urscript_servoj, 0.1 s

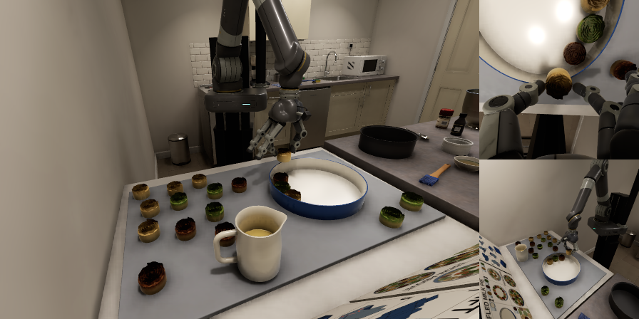R joints -25 25 8 120 -20 42 93, 450 236 123, 1 -4 -100, 46 -89 4, 48, tips 0 -36 176, 30 113 166, 0 34 178, -30 116 164. Torso joints 859. Base. Camera 1183 153 435, -90 -9 -43, -8 100 -4
servoj([-0.4412, 0.4433, 0.1439, 2.0888, -0.3565, 0.7325, 1.6160])
rq_move(175)
set_thumb([0.000, -0.036, 0.176])
set_index([0.030, 0.113, 0.166])
set_middle([0.000, 0.034, 0.178])
set_ring([-0.030, 0.116, 0.164])
set_torso([0.859])
set_base([0.000, 0.000, 0.0000])

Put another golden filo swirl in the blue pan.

servoj([-0.4703, 0.4875, 0.1411, 2.0519, -0.3574, 0.7185, 1.6465])
rq_move(200)
set_thumb([0.000, -0.034, 0.175])
set_middle([0.000, 0.032, 0.177])
set_ring([-0.030, 0.115, 0.165])
set_base([0.000, 0.000, 0.0003])
